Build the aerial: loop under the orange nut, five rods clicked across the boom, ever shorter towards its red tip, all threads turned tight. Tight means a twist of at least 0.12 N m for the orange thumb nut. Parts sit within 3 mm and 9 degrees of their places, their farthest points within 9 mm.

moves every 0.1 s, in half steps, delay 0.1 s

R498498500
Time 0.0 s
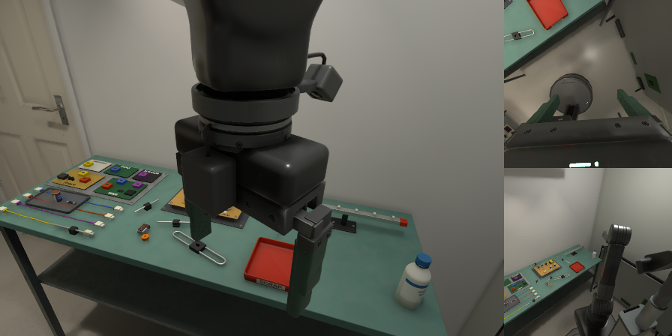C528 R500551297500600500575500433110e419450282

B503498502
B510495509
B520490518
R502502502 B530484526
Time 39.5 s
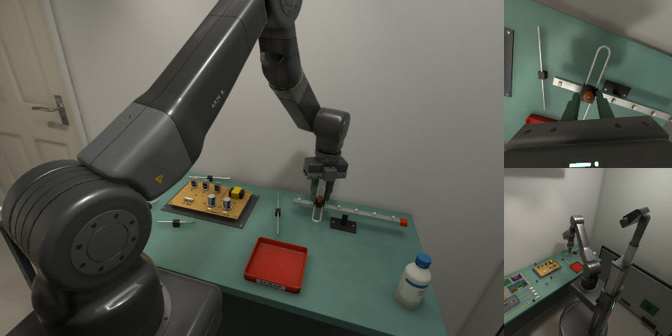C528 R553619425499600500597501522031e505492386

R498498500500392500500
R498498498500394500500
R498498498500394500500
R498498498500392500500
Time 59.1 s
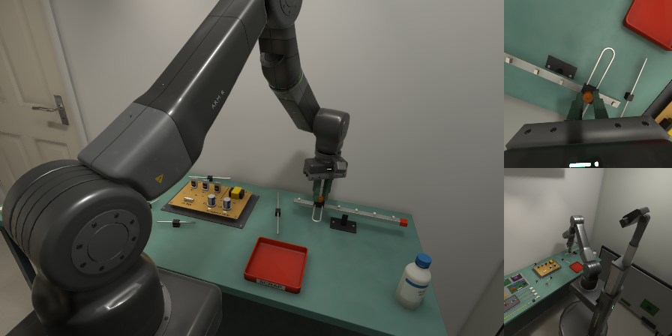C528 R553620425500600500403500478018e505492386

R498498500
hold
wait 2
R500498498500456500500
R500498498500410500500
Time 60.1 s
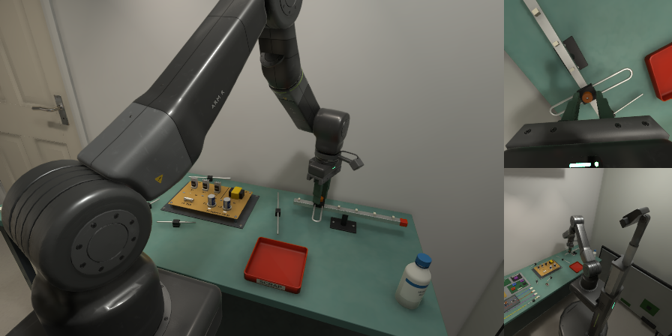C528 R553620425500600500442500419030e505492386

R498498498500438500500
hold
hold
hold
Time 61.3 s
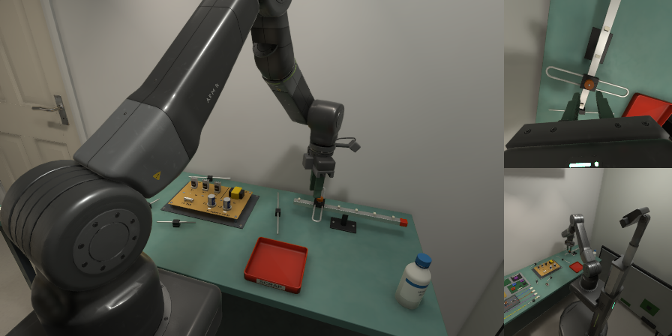C528 R548614426499600499513500401030e500487385

R468496504500466500500
R468496506502464500500
R468496504502464500500
R468498504500466500500
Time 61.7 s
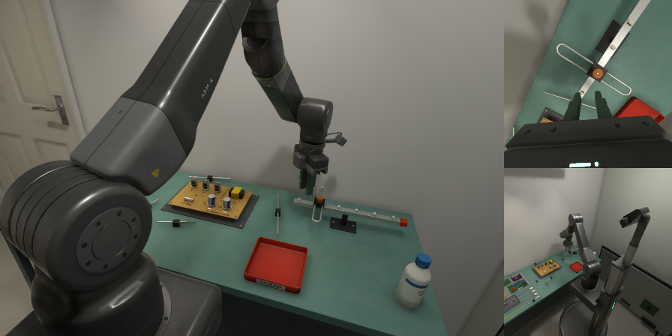C528 R541614427500600500539500408026e496485386

R468500504500466500500
R470504504500466500500
R470506504500466500500
R472510504500464500500
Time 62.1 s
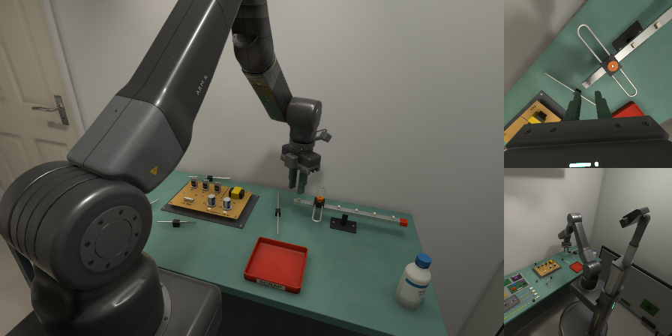C528 R535614428500600500562500421026e493484387

R472514504500464500500
R474518504500466500500
R478520503500466500500
R480522501500464500500
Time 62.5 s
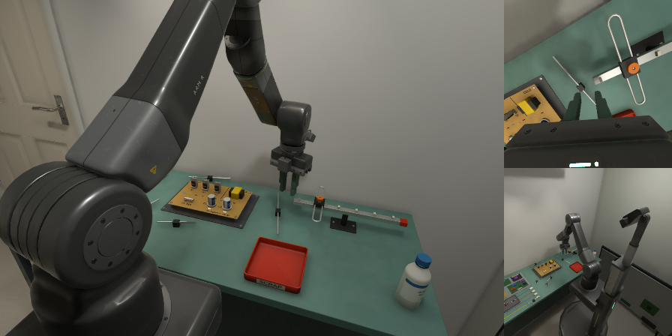C528 R529617429500600500581500441026e490485389

R480522501500464500500
R484524501500466500500
R488526501500466500500
R490528501500466500500
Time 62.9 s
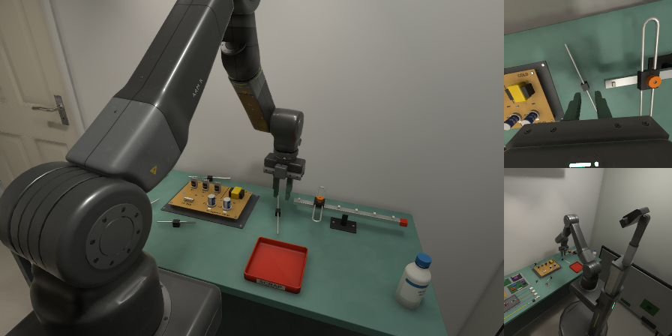C528 R525623430500600499594500465026e489487392

R492528500502466500500
R494528498502470500500
R496524498500482500500
R498518500
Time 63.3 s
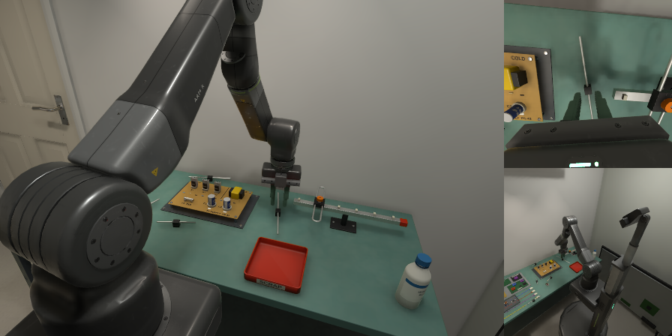C528 R523629430500600500599500490026e489492395

hold
R500502498
hold
hold
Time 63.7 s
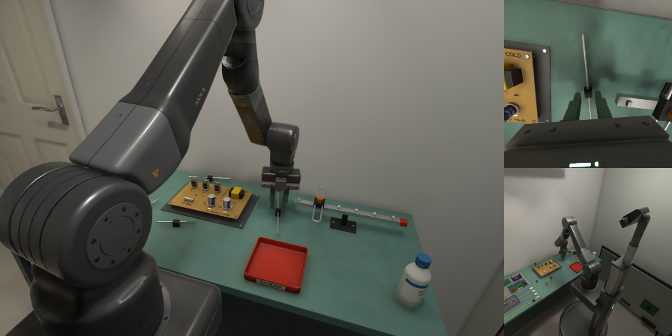C528 R523632430500600500600500492026e490494397

hold
R498506500
R498514500
R500518498
R500520498
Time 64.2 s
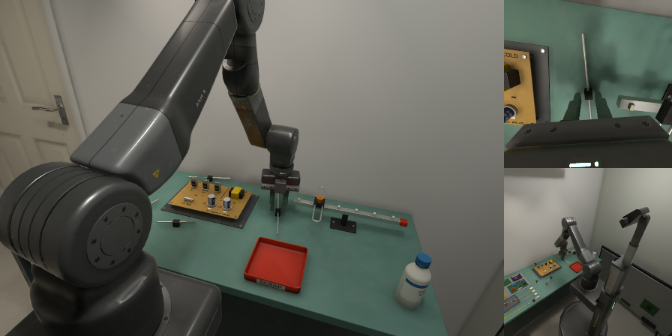C528 R523634430500600500600500492026e490495397

R500516498
R498510500
hold
hold
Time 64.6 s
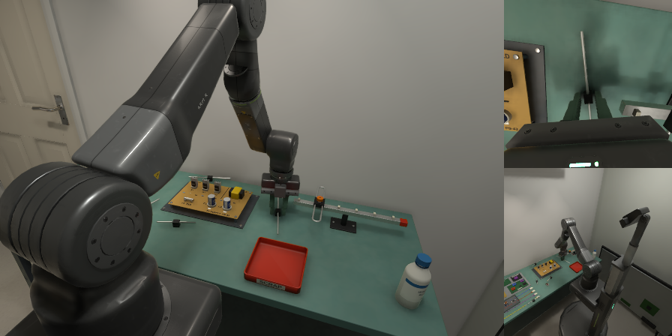C528 R523637430500600500600500492026e491498399

R500498498500500500474
hold
hold
hold
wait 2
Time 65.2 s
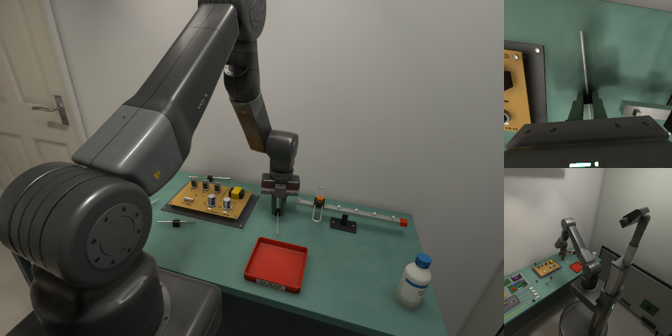C528 R523637430500600500600500492015e491498399

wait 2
R498490498
R500476498500502500500
R502458498500506500500
R508444500500512500500
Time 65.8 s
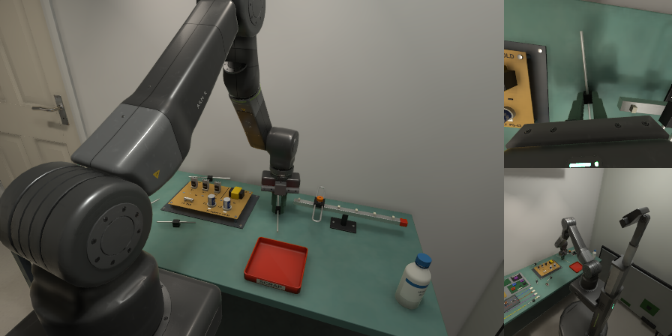C528 R523634430500600499600500491015e490496398

R518436497500516500500
R530432496500516500500
R540444496500516500500
R544464497500514500500
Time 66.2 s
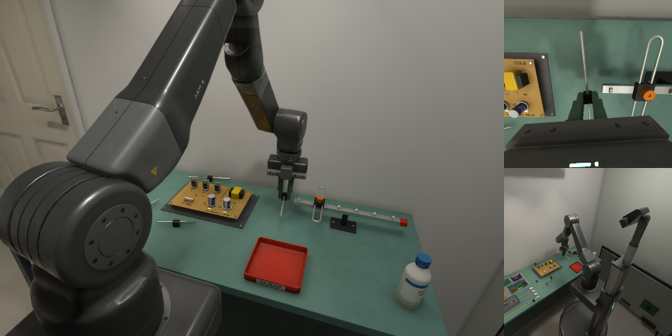C528 R528620430500600500598500480015e490488391

R544486497500512500500
R540500496500510500500
R526508496
R510512499
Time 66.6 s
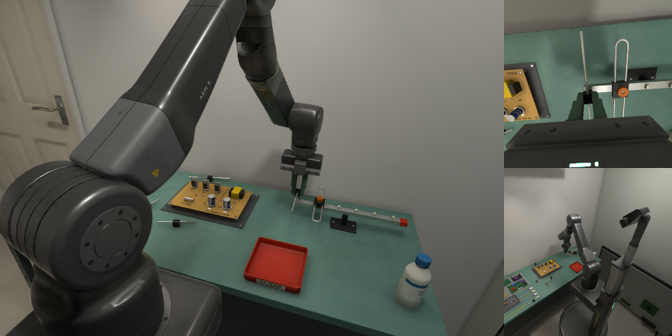C528 R538618429499600500596501471015e495487389

R500506500500500498500
hold
R498498498
hold
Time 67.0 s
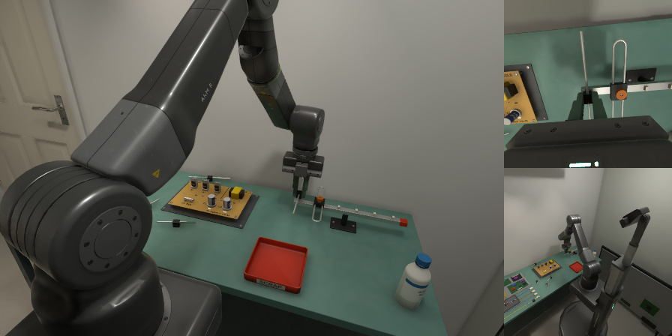C528 R538620429500600499596500471015e496489389

hold
R500500498
R500502498
R500506500
R498508500
R498510498
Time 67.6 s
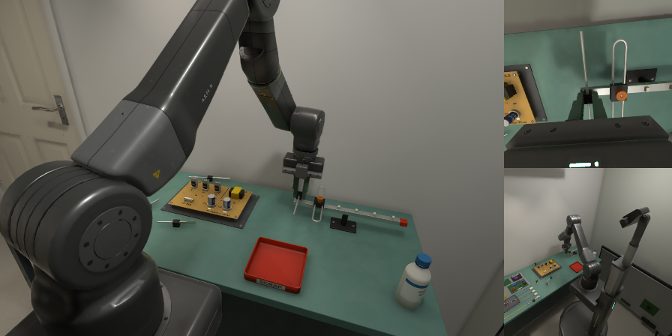C528 R539621429500600499596500471015e496489390

R498512498
R498514498
R498514498
R498520498
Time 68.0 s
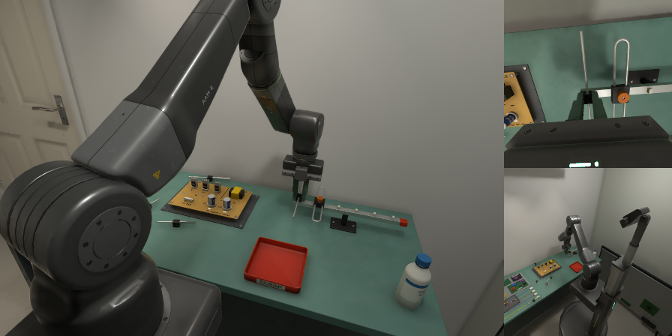C528 R538622429500600500596500471015e497491391

R498526498
R498530498
R498532498
R498534498
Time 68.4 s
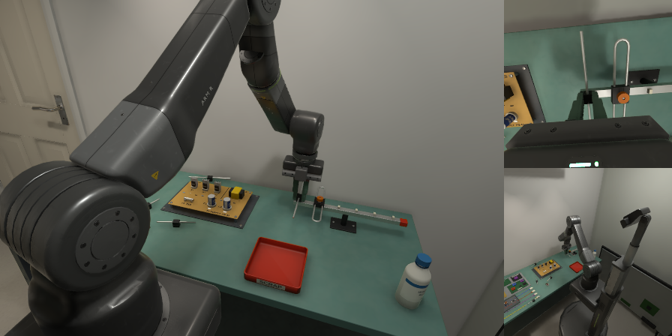C528 R539623429500600500596500471015e497491391

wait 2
R498514498
R498498498
R498494498
hold
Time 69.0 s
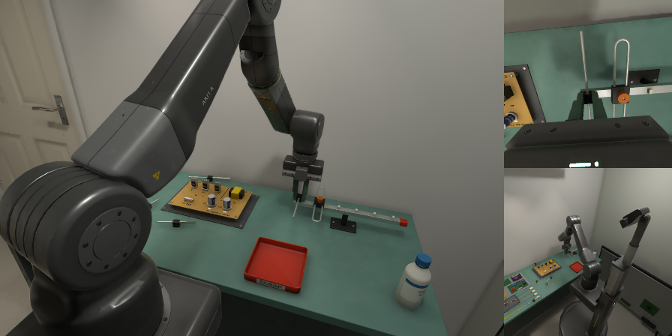C528 R539623429500600500596500471015e497491391

hold
R498494498500500500520
hold
hold
hold
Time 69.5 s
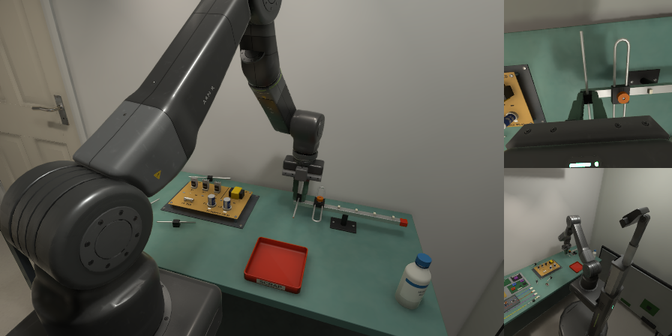C528 R539623429500600500596500471017e497491391

hold
hold
hold
hold
R498486498
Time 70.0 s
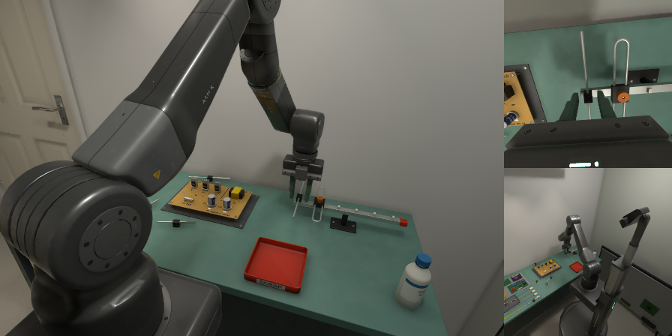C528 R538622429500600500596500471035e497490390

R494474500500502500500
R479466511502508502500
R461466522502516504492
R442468533502526506500
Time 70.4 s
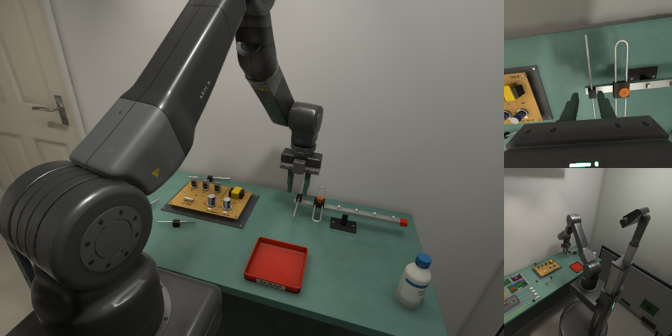C528 R535616431499600501594501467035e495487389

R428476542502532508500
R423480547504534508500
R422486545504534508500
R422488545506534508500
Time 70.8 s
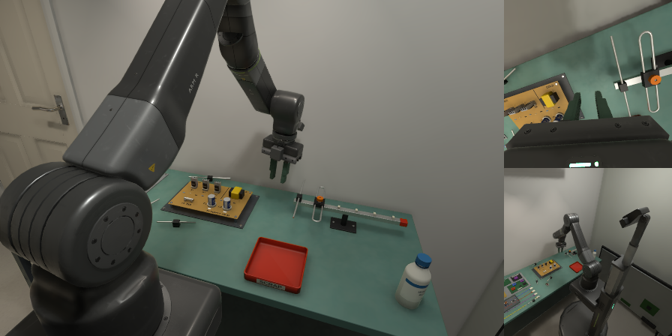C528 R520611441494600504583507445027e486484390

R423490547506536508500
R423490547506536508500
R423492547506534506500
R423494547508534506500
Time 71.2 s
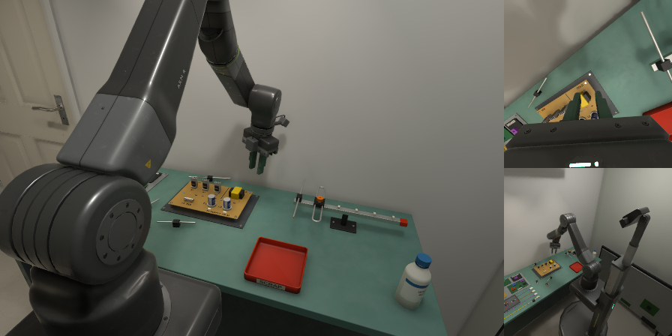C528 R503610451491599510565514425027e477482392

R423496547508534506500
R425496546508534506500
R425498548508534506500
R427506546508534504500
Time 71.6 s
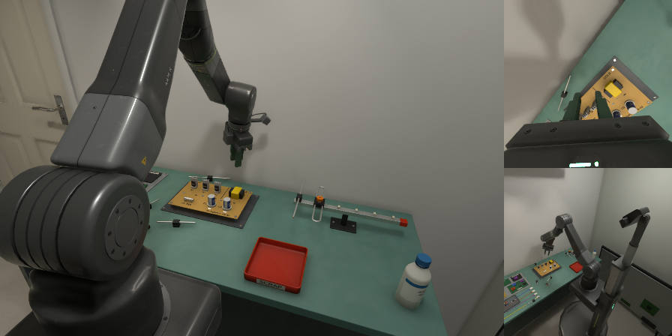C528 R486609462491598518543520412027e467482394

R428516544510534503500
R432528544510536503500
R438540540510536501500
R448550533510532501500
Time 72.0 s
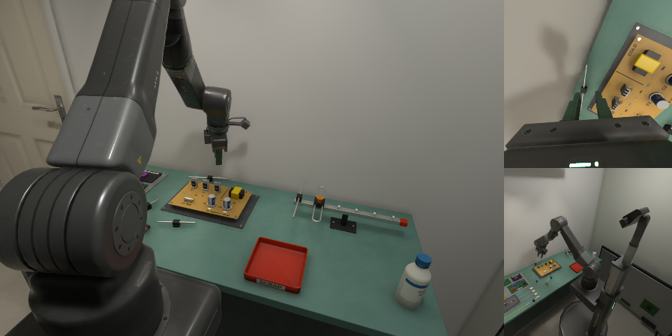C528 R471614472495596526518527405027e457485399

R459556524508528502500
R477552515506520502500
R488546507504512500500
R496534502502506500500
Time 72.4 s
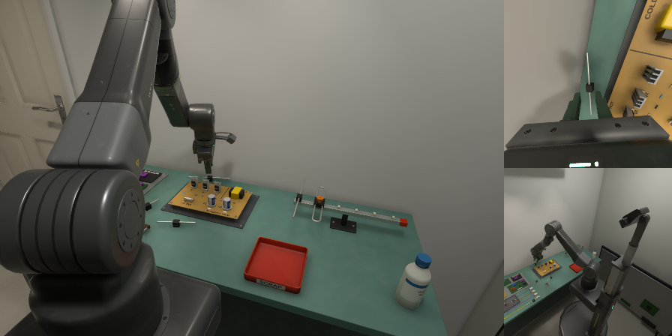C528 R463626478500595532500532405027e449494405

R498522498
R500510498
hold
hold
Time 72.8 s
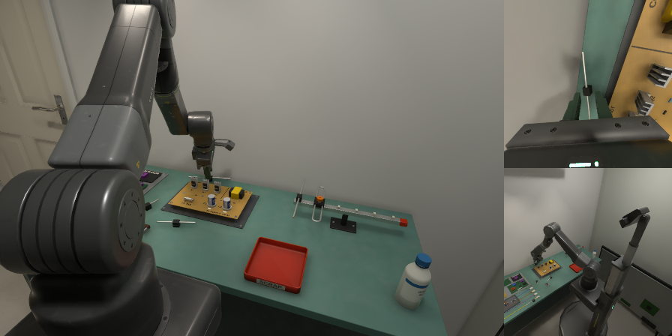C528 R463631478500595532498532405027e448499408

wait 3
R502498498
R504498498
hold
hold
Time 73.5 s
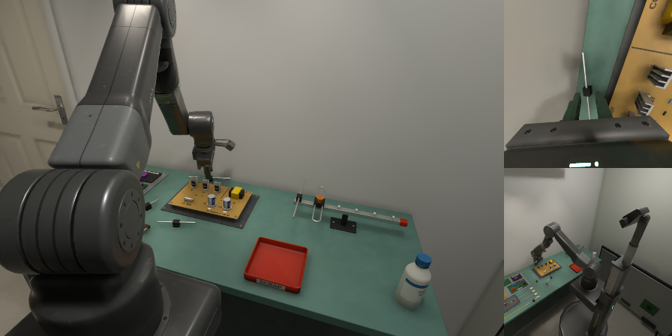C528 R463631478500595532499532405027e448499408

hold
R502506502
R502514504
R500518504
R500518504
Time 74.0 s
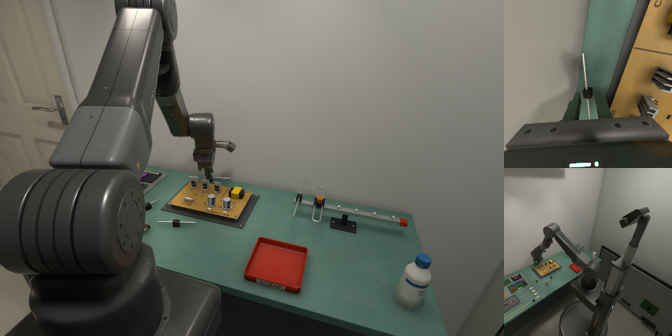C528 R463633479500595532499532405027e449500409

R500516504
R500510502
R500502500
hold
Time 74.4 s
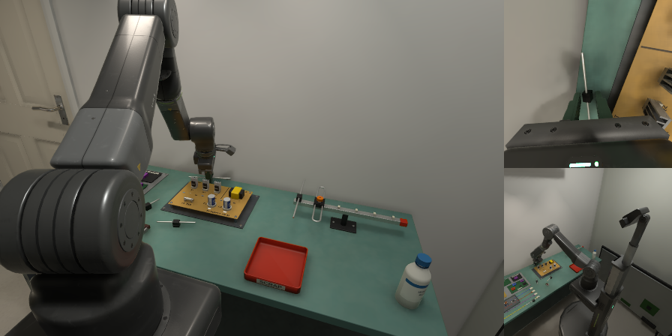C528 R463636480500595532499532405027e448503411

R502498498500500500473
hold
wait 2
R500500498
hold
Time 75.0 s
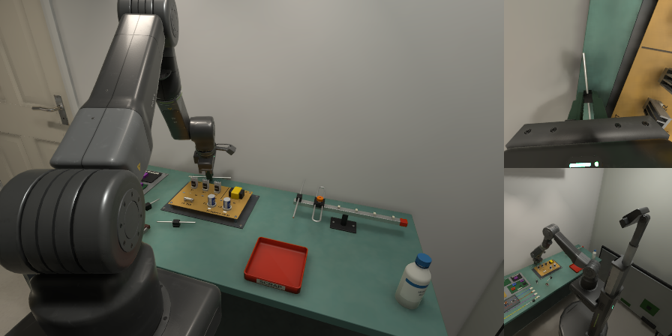C528 R463635479500595532499532405015e449503410

hold
hold
R500490494
R499474488
R501450478
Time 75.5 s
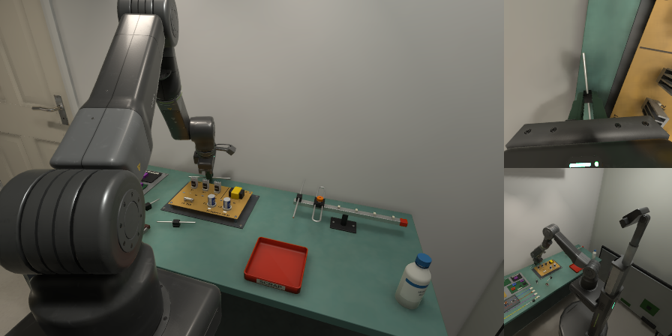C528 R463635479500595532498532405015e449503410

R502434472
R506420474500496500500
R517414477498490500500
R538418472494480500500
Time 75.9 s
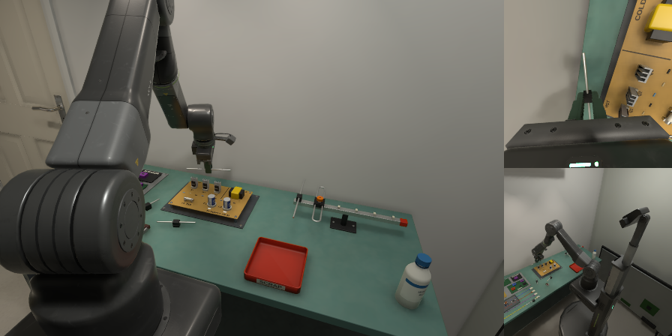C528 R464622474500595532500532405015e449491403

R560426466492472500500
R576440459490468499500
R586454455490466499500
R591470453492466498500
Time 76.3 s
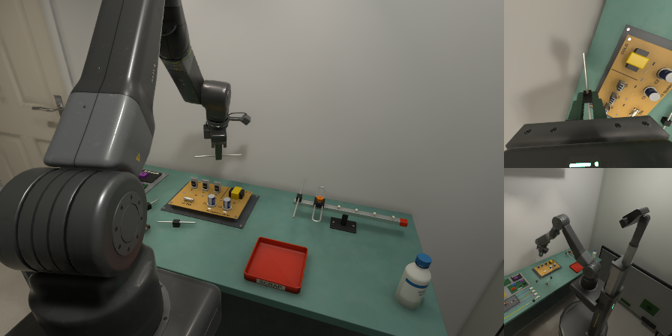C528 R476606467495596527518527405015e458479393

R595482450492466496500
R595492448492466496500
R595498448492468496500
R597500450492468494500
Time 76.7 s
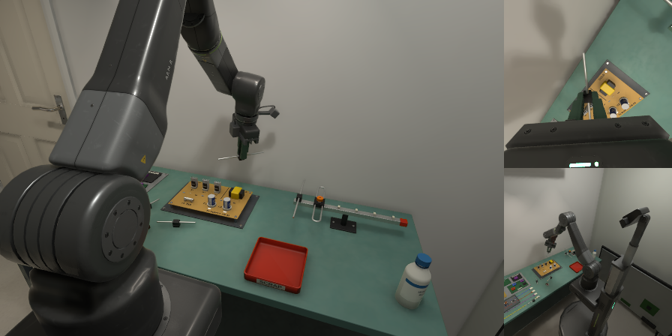C528 R496601457490598519543521412015e471477389

R597500450494466494500
R597500450494466494500
R597498450494468492500
R595498450494468492500
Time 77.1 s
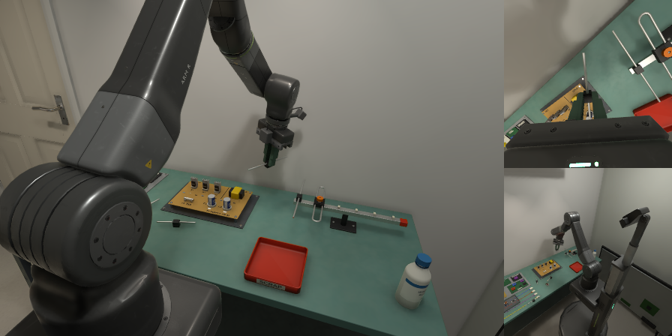C528 R518602446490599511564515425015e483478386

R595500450494466492500
R597504450496466492500
R597508450496468492500
R595514452496468492500
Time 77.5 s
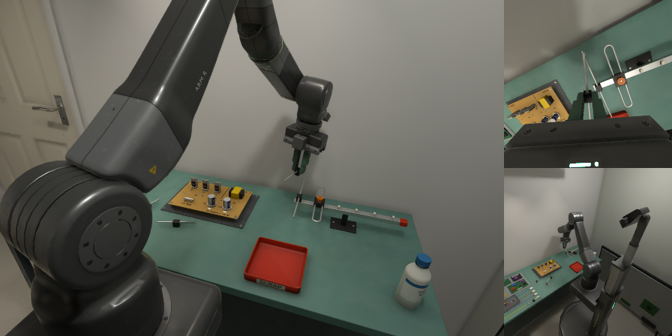C528 R539602435493600505582509443015e494481383

R589522455496468492500
R580532459498472492500
R566538466498476492500
R547542475498484494500
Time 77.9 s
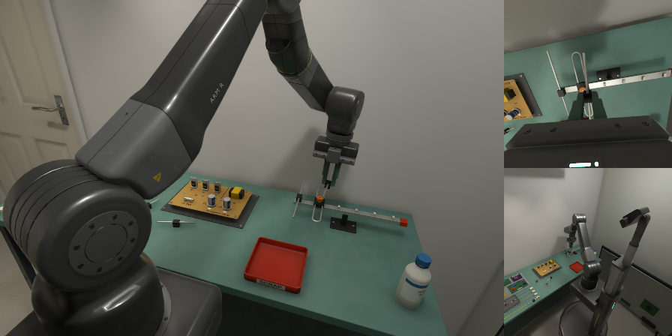C528 R560607425497600501593503464015e506487382

R529540484
R512534491
R502524496
R498510500
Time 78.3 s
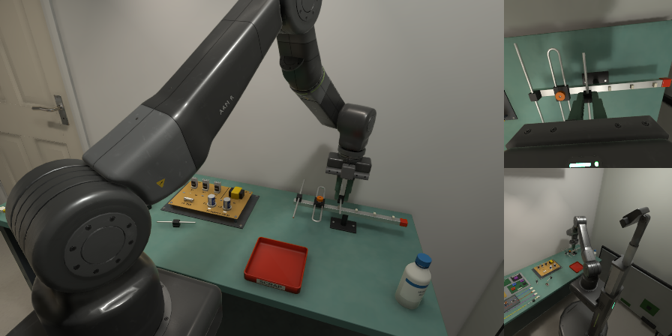C528 R567616421499600499596500470015e512494383

hold
hold
R498498498
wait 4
R496498500
hold
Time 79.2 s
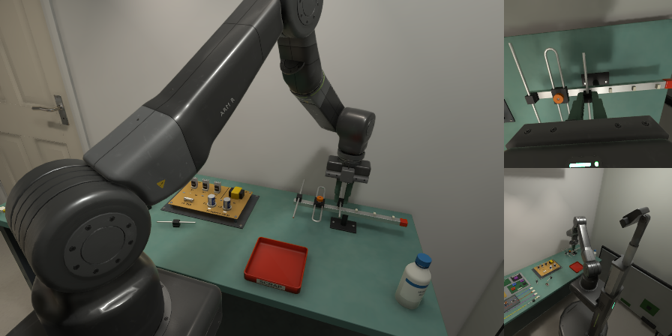C528 R567618421500600499595500470015e512495383

hold
hold
R498498498500498500500
R498500498
R498506498
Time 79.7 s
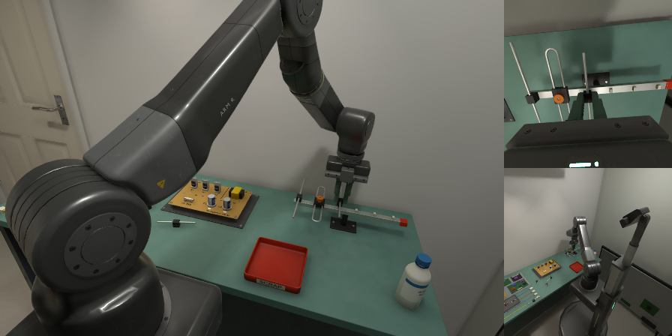C528 R567618421500600499596500471015e512495383

R498510500
R498510500
R498510500
R498512498
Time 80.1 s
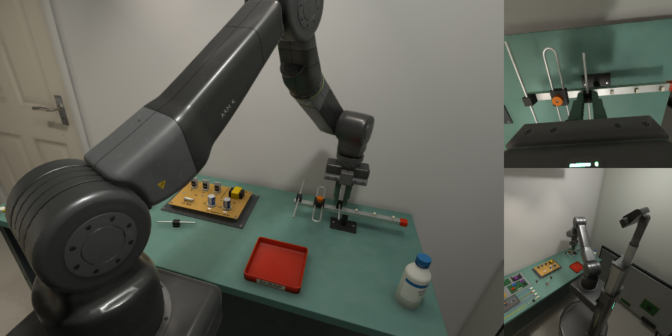C528 R567620421500600499596500471015e512496384

R498514498
R498520498
R498526498
R498530498500500500500
